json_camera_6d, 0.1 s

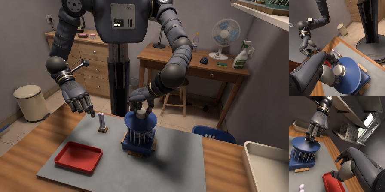R -205 63 602, 31 88 37, 57 14 -81, 17, tips 15 24 125, 16 69 126, 6 44 75, -10 40 66, -21 39 59. L -13 62 629, -6 82 57, 89 31 -35, 30, tips 15 -22 124, 24 -67 125, 6 -67 125, -10 -40 61, -21 -40 55. Base. Camera 614, 6 -82 -57
{"right": {"position": [-0.205, 0.063, 0.602], "rotation": [0.761, -0.460, 0.457, 0.572, 0.143, -0.807], "gripper": 0.017, "thumb": [0.015, 0.024, 0.125], "index": [0.016, 0.069, 0.126], "middle": [0.006, 0.044, 0.075], "ring": [-0.010, 0.040, 0.066], "little": [-0.021, 0.039, 0.059]}, "left": {"position": [-0.013, 0.062, 0.629], "rotation": [0.459, -0.483, 0.746, 0.886, 0.306, -0.347], "gripper": 0.030, "thumb": [0.015, -0.022, 0.124], "index": [0.024, -0.067, 0.125], "middle": [0.006, -0.067, 0.125], "ring": [-0.010, -0.040, 0.061], "little": [-0.021, -0.040, 0.055]}, "base": [0.000, 0.000, 0.000]}

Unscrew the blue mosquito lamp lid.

{"right": {"position": [-0.205, 0.063, 0.602], "rotation": [0.761, -0.461, 0.457, 0.572, 0.143, -0.807], "gripper": 0.018, "thumb": [0.015, 0.024, 0.125], "index": [0.015, 0.069, 0.126], "middle": [0.006, 0.044, 0.075], "ring": [-0.010, 0.040, 0.066], "little": [-0.021, 0.039, 0.059]}, "left": {"position": [-0.013, 0.062, 0.629], "rotation": [0.420, -0.496, 0.760, 0.905, 0.285, -0.315], "gripper": 0.015, "thumb": [0.016, -0.043, 0.119], "index": [0.023, -0.057, 0.122], "middle": [0.005, -0.057, 0.121], "ring": [-0.010, -0.040, 0.059], "little": [-0.021, -0.040, 0.054]}, "base": [0.000, 0.000, 0.000]}
